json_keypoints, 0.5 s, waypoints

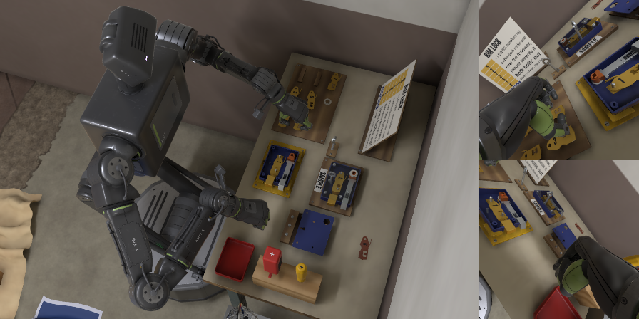R 375 -105 91, 0 -1 -100, 91 41 -1, 0, tips 21 44 80, 18 47 124, 6 44 74, -10 40 66, -22 39 60. L 386 262 39, 2 1 -100, -100 5 -2, 20, tips 17 -23 106, 17 -71 108, 6 -43 74, -10 -40 66, -21 -39 60. Base. Camera 670 -725 1755, -22 42 -88, 94 33 -7
{"right": {"points": [375.1, -104.5, 210.9, 365.5, -109.2, 90.9, 383.8, -101.0, 90.8], "thumb": [21.2, 44.3, 80.5], "index": [17.8, 46.6, 124.1], "middle": [6.0, 43.8, 74.4], "ring": [-9.9, 40.1, 66.5], "little": [-22.1, 38.6, 59.6]}, "left": {"points": [383.4, 260.4, 158.6, 366.2, 262.8, 38.2, 405.7, 261.0, 39.0], "thumb": [16.5, -22.8, 106.3], "index": [16.6, -71.4, 107.9], "middle": [6.4, -43.3, 73.9], "ring": [-9.8, -39.8, 66.0], "little": [-21.3, -39.0, 59.6]}, "base": [0.0, 0.0, 0.000]}

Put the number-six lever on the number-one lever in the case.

{"right": {"points": [375.2, -104.3, 210.9, 365.6, -109.1, 90.9, 383.8, -101.0, 90.8], "thumb": [21.1, 44.5, 80.5], "index": [17.6, 47.6, 125.0], "middle": [6.0, 43.8, 74.3], "ring": [-10.0, 40.2, 66.6], "little": [-21.8, 38.8, 59.6]}, "left": {"points": [384.0, 283.4, 151.2, 368.7, 284.7, 30.6, 408.7, 282.8, 32.1], "thumb": [16.6, -22.7, 106.3], "index": [16.5, -70.6, 108.1], "middle": [6.4, -43.3, 74.0], "ring": [-9.9, -39.7, 66.1], "little": [-21.1, -39.0, 59.5]}, "base": [0.2, -0.1, 0.000]}
